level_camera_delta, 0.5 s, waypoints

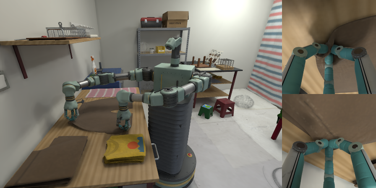R -512 564 865, -7 99 -8, 35 -5 -94, 0, tips 0 -10 144, 6 3 142, -7 4 142. L -117 586 778, -1 100 0, -96 -1 -28, 5, tips 0 10 143, 10 -5 142, -8 -5 142. Base. Camera 1379, 0 39 92, 100 1 0

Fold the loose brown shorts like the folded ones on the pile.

R500500500500500500513t500519488i478488483m522487483 L498504503500500500506t500482489i476512483m523513483 B500500500
